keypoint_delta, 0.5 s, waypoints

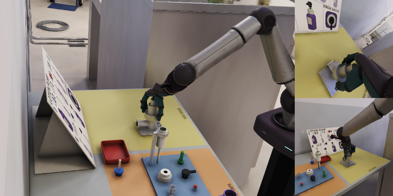R 104 748 1247, 1 100 -2, -67 2 74, 61, tips 15 9 124, 24 84 125, 6 85 125, -10 40 67, -21 39 60. Base. Camera 821, 6 48 88, 99 -11 0

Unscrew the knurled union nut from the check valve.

R502499496436501507558498503t501524496i499486499m500488498r500500497l500500498 B500500500
